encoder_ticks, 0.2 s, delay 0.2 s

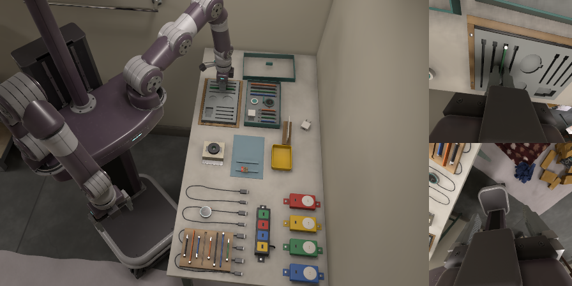R joints -10 -3 39 116 1 29 9, 320 -135 1053, 0 0 -100, 0 -100 0, 94. L joints 95 70 -12 111 1 11 -53, 25 582 852, 1 0 -100, 68 -74 1, 10. Torso joints 803. Base. Camera 853 -194 2146, -41 36 -84, 66 75 0
1937,2010,2487,3371,2056,2375,2152,94,3125,2839,1913,3311,2057,2175,1448,10,803,0,0,2048

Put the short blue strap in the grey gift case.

1937,2010,2487,3371,2056,2375,2152,94,3125,2823,1912,3322,2057,2182,1447,10,803,0,0,2048
